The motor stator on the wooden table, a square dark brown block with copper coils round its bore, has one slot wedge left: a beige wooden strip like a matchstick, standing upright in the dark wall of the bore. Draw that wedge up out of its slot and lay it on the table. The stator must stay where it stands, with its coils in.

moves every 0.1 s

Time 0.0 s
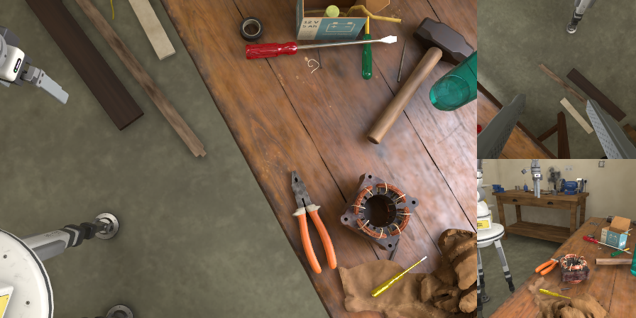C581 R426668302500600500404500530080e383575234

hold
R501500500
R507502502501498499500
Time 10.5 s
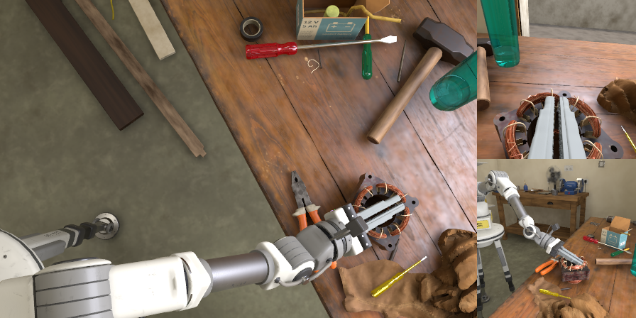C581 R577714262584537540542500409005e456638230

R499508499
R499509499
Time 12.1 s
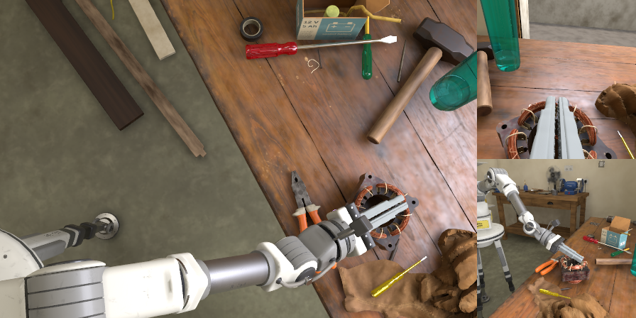C581 R577710262584538539542500409003e455635229

R501498500500500499510
R501499500500500499506
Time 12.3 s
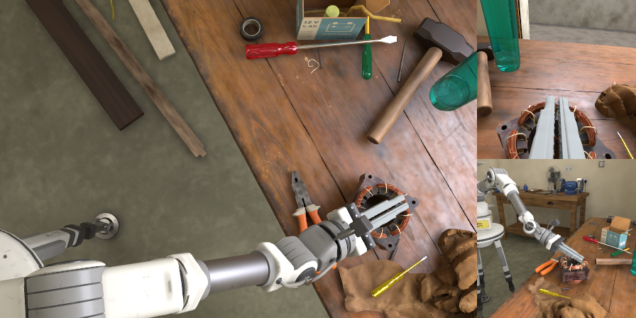C581 R577709262584537539542500409011e455635229

hold
hold
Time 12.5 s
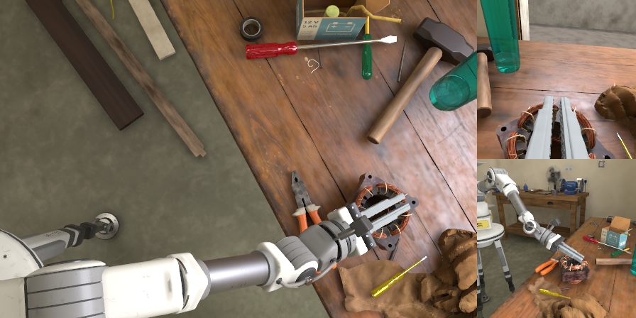C581 R577709262584537539542500409009e455635230

R499503500
R499507500
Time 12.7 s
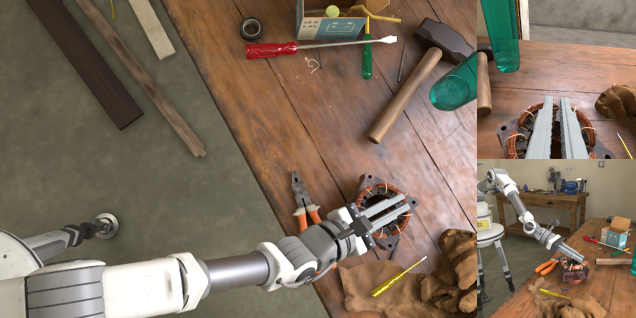C581 R577709262584537539542500409009e455635230

R499511500
R500511500
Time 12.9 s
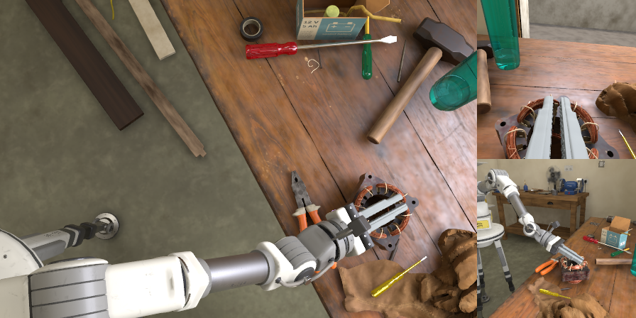C581 R577712262584537539543500409009e456636230

R500508500
hold
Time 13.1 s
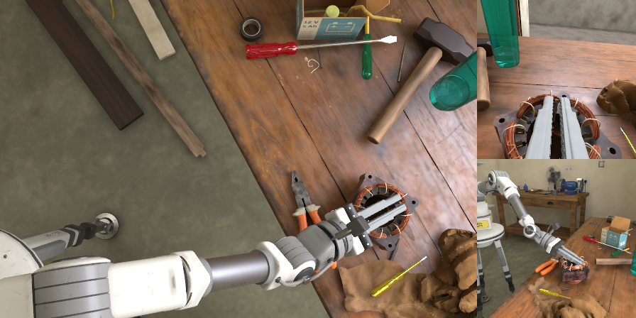C581 R577713262584537539542500409009e456638230

hold
hold
R500496500
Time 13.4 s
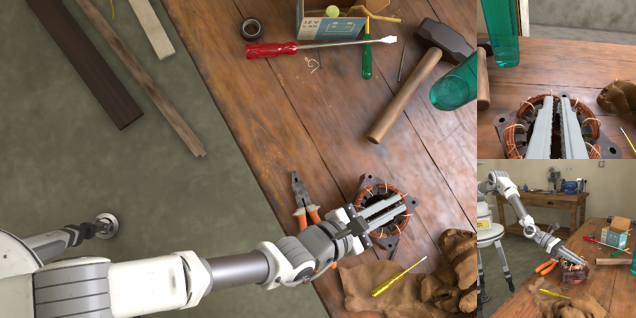C581 R577713262584537539542500409009e456638230

R500492500
R500492500
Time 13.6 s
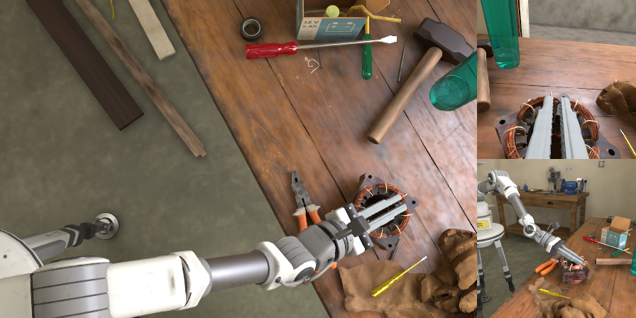C581 R577712262584537539542500409009e456637230

hold
hold
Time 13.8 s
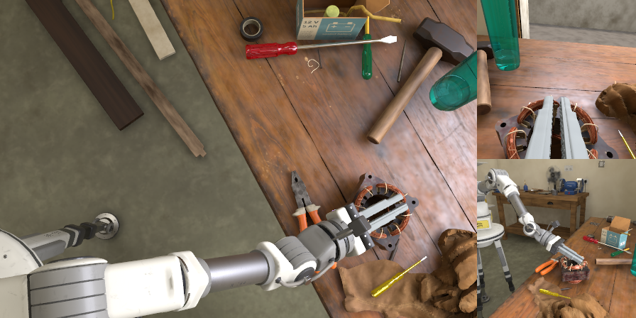C581 R577711262584537539542500409009e455636230

R500500500500500500491
hold
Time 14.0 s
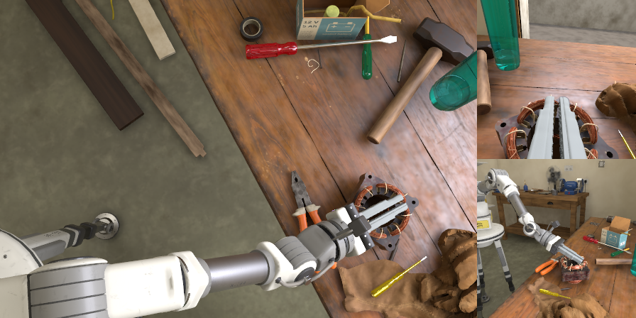C581 R577711262584537539542500409004e455636230

hold
R500500500
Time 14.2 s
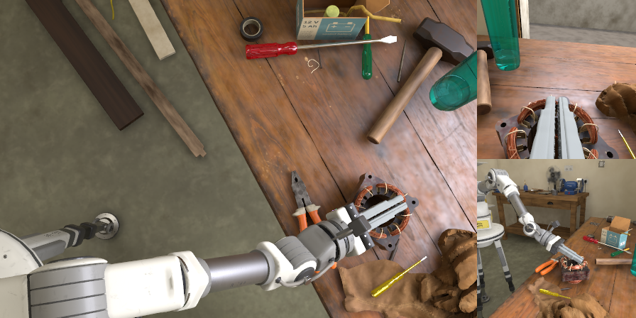C581 R577711262584537539543500409003e455636230

hold
R500498500
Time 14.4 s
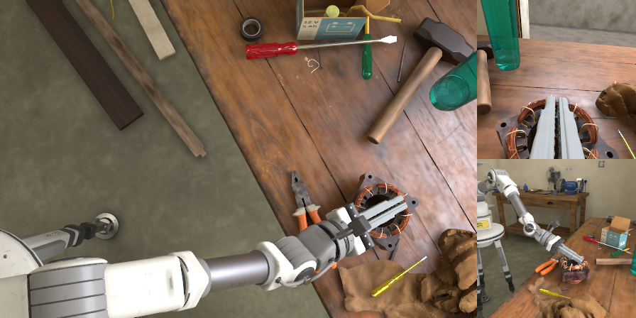C581 R577711262584537539543500409003e455636230

R500496500e500497495
R500492500
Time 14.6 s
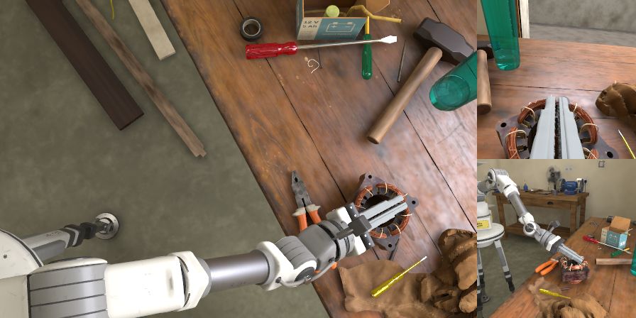C581 R577711262584538539542500409003e455636230

R500487500
R500484500
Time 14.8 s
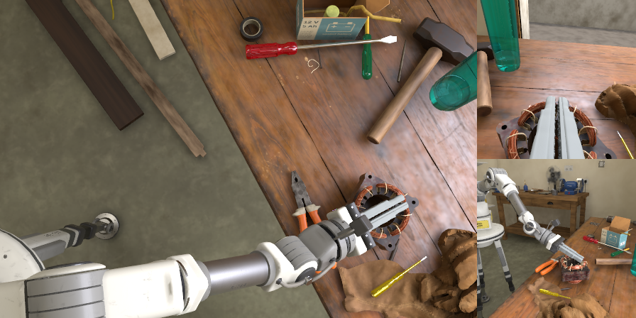C581 R577709262584538539542500409003e455634229

R500483500
R500483500
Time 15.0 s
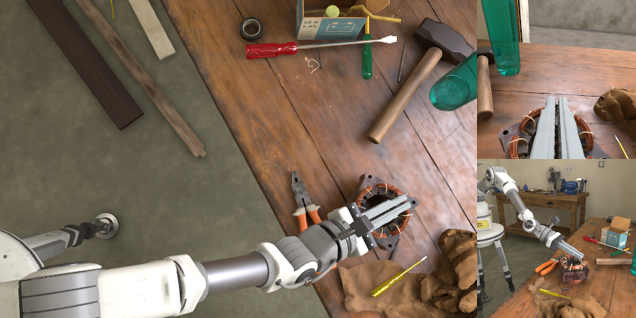C581 R577706262584537539542500409003e454632229

R500483500
R499486500
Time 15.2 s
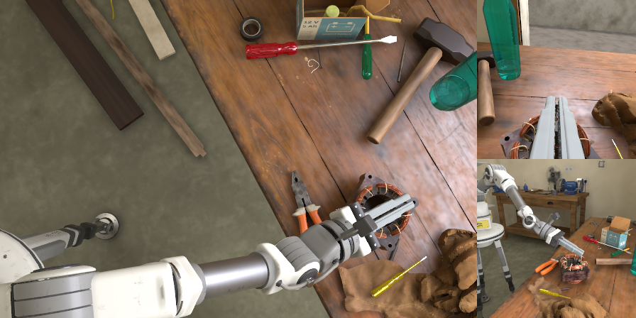C581 R577702262584537539542500409003e454630228

R499488500
R500491500
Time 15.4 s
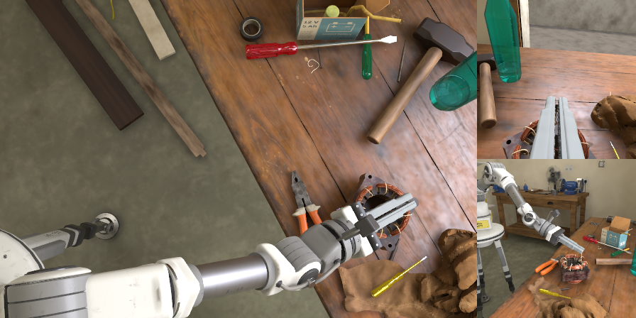C581 R577699262584537539542500409003e453628228

R500494500
R500497500
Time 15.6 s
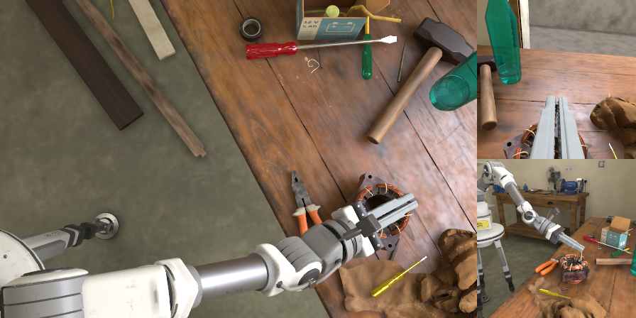C581 R577698262584537539542500409003e453627228

hold
hold
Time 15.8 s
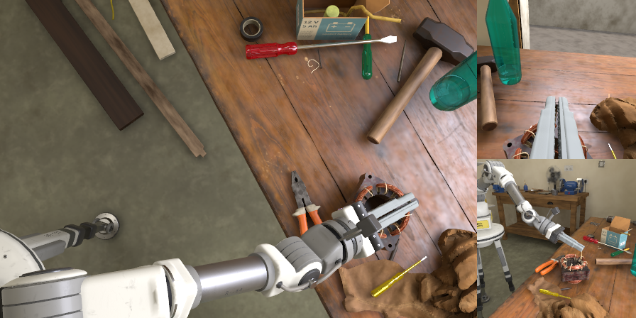C581 R577697262584537539542500409003e452627228

hold
R495499505500499501508
R489499512499497503500
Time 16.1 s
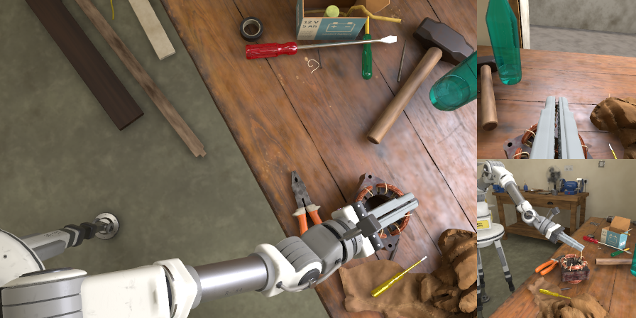C581 R576697263584538540543500410003e452626228

R480498521498494504500
R474499526497492506500e493483496
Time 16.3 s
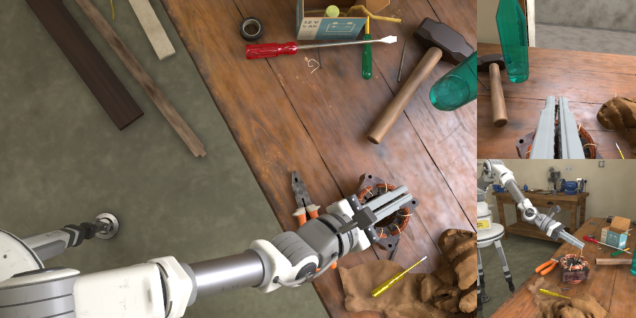C581 R573697267581540542546500411004e451624228

R470501530496490506500e492483495
R468503532496490506500e493485496
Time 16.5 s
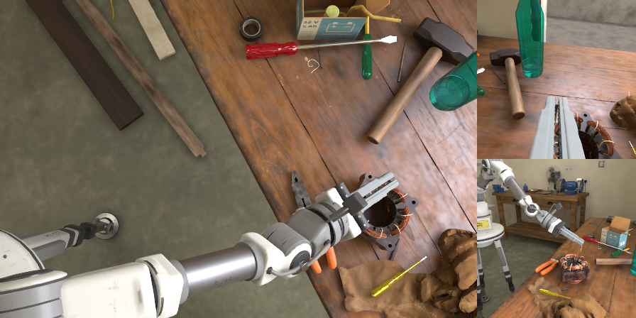C581 R567697273577545546552500414004e449620227

R467507532496490507500
R468510532496490507500
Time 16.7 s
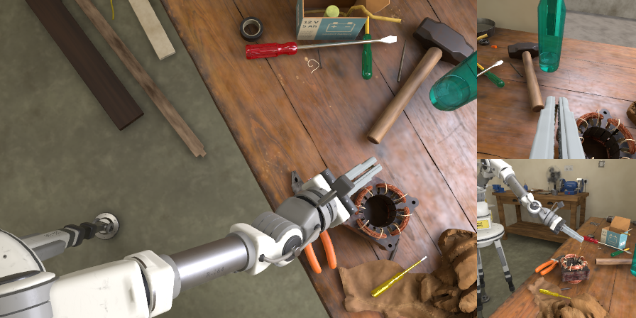C581 R562698278573548549556500417004e448618227

R469516531495490506500
R470522530495490506500
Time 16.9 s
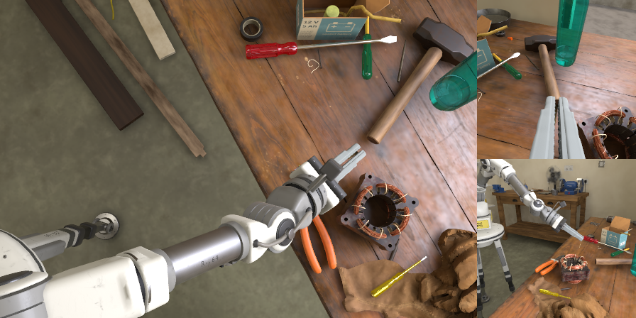C581 R554701286565554553563500422004e447617228

R473528526495490506500
R478533521495490506500
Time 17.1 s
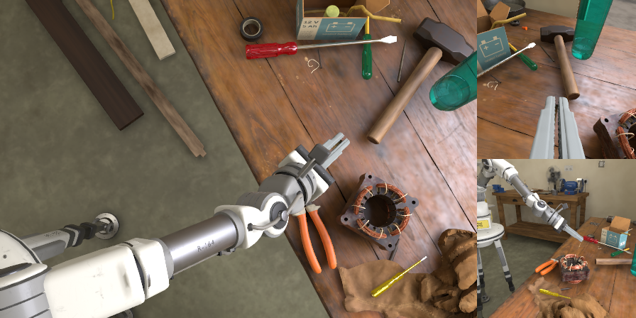C581 R549706291559558555568500427004e448618229

R485535515496492505500
R491532509496495503500
